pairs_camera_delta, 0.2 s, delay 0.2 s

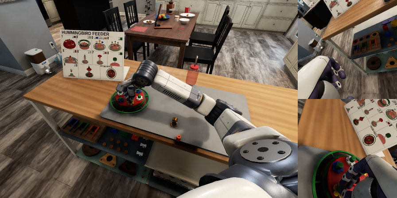R -92 -1 679, -1 72 70, -65 -53 54, 2, tips 15 38 124, 24 53 125, 6 57 125, -10 41 62, -22 39 57. L -503 293 375, -1 66 75, 14 74 -65, 23, tips 17 -20 106, 16 -73 108, 6 -44 74, -10 -40 66, -21 -39 59. Base. Head -33 44. Camera 547, 0 -73 -69

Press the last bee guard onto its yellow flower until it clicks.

R: position x=+0 y=+1 z=+0 rotation rx=-0.7 ry=+0.4 rz=-0.5 grip=-2 thumb thumb_x=+1 thumb_y=+0 thumb_z=+0 index index_x=+0 index_y=+0 index_z=+0 middle middle_x=+0 middle_y=+0 middle_z=-1 ring ring_x=+0 ring_y=+0 ring_z=+0 little little_x=+0 little_y=+0 little_z=+1 | L: position x=-1 y=-1 z=+2 rotation rx=-0.2 ry=+0.0 rz=+0.0 grip=+1 thumb thumb_x=+0 thumb_y=+0 thumb_z=+0 index index_x=+0 index_y=+0 index_z=+0 middle middle_x=+0 middle_y=+0 middle_z=+0 little little_x=+0 little_y=+0 little_z=+0 | base forward=+0 left=+0 turn_left=+0.0
